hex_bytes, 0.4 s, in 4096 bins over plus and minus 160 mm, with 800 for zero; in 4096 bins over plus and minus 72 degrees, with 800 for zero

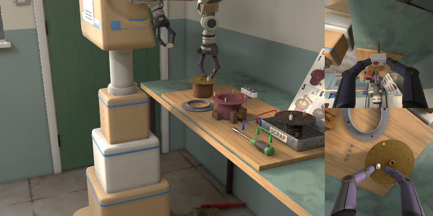R 203 468 1746, 0 100 -1, -75 1 66, 20, tips 0 -19 146, 0 18 147. L 25 373 2022, 29 88 -39, 80 0 60, 31, tips 0 24 146, 0 -23 146. Base. Camera 591, 0 34 94, 100 1 0

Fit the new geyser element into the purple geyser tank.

8048008997FB7FA7FFD70800800800800800800800800800800800800E00800800800800800800800800800
